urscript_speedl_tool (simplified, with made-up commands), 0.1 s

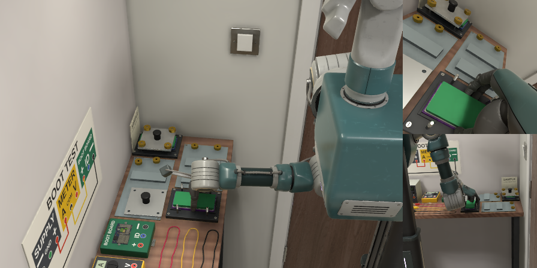R -20 1089 1079, -13 99 2, 12 0 99, 52, tips 15 13 124, 24 80 125, 6 80 125, -10 43 56, -22 42 51. Base. Camera 1108, 0 62 79, 100 0 0

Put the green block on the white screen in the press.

speedl(in_tool([0.000, 0.000, 0.000, 0.00, 0.00, 0.00]), a=5)
rq_move(107)
set_thumb([-0.001, -0.036, 0.001])
set_index([0.001, 0.039, 0.000])
set_middle([0.000, 0.039, 0.002])
set_ring([0.000, 0.000, 0.000])
set_little([0.000, 0.000, 0.000])
set_base([0.000, 0.000, 0.00])
